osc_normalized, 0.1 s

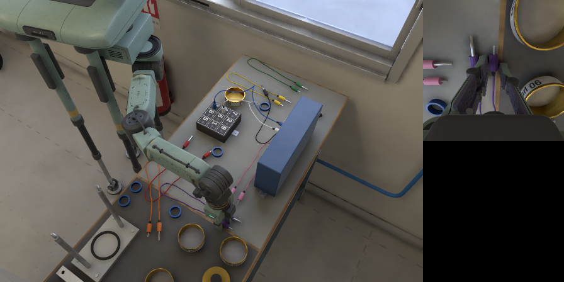R 682 -495 919, 7 -1 -100, -24 -97 0, 20. Base. Camera 808 -895 1963, -20 54 -82, 95 31 -3

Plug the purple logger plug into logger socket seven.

[0.000, 0.000, 0.000, 0.000, 0.000, 0.000, 1.00, 0.000, 0.000, 0.000]
